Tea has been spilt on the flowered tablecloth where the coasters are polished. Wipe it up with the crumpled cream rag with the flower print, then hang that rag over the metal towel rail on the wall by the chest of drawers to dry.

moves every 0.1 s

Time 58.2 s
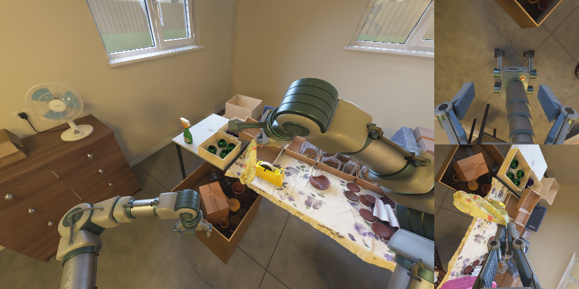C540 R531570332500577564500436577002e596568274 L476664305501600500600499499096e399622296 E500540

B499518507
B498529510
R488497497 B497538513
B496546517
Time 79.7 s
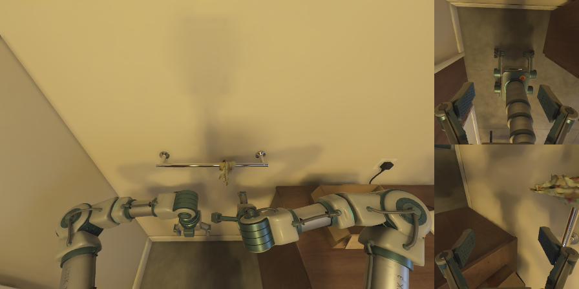C540 R520639316500577564500436577096e599590287 L474664305501600500600499499096e397622295 E500540

done
